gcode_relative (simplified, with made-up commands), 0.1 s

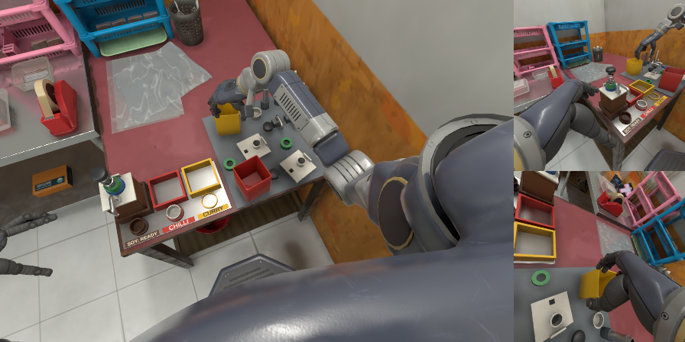R 568 -125 157, 7 -5 -100, 59 81 1, 65, tips 15 7 124, 24 86 126, 6 86 125, -10 40 66, -21 39 60. L 349 374 192, 4 -61 -79, -92 28 -26, 96, tips 15 12 123, 21 -106 124, 4 -106 125, -13 -107 122, -28 -104 102. Base. Head -22 64. Camera 90 -22 763, 40 -16 -90, -37 -93 0

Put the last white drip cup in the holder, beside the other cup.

T1 G91 G1 X13.8 Y-20.0 Z1.5 A-0.2 B-0.1 C-2.8 S64.3
